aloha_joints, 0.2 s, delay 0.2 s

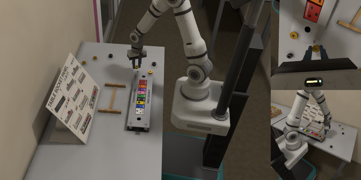R joints 24 22 128 0 30 -145, 427 -166 86, 0 0 -100, 85 52 0, 26. Torso joints 480. Base. Camera 179 1176 1145, 14 -72 -68, -98 -20 1
[0.423, 0.376, 2.235, -0.003, 0.525, -2.537, 0.24, 0.480, 0.000, 0.000, 0.000]

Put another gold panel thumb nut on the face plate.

[0.415, 0.375, 2.277, 0.010, 0.490, -2.874, 0.00, 0.480, 0.000, 0.000, 0.000]
